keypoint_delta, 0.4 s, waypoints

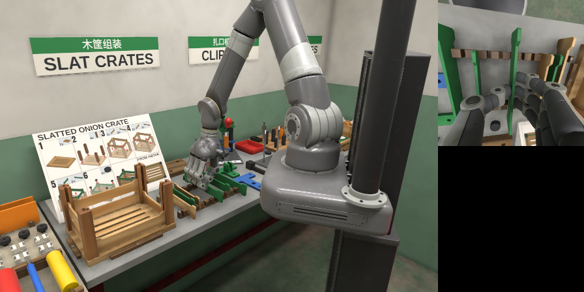R -59 514 1017, -13 99 -10, -74 -16 -66, 2, tips 0 -10 175, 30 15 177, 0 14 177, -30 14 177. Base. Camera 570, 0 34 94, 100 0 0

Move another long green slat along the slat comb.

R499506501498499496505501502t500511495i500495498m500495498r500494498 B500500500
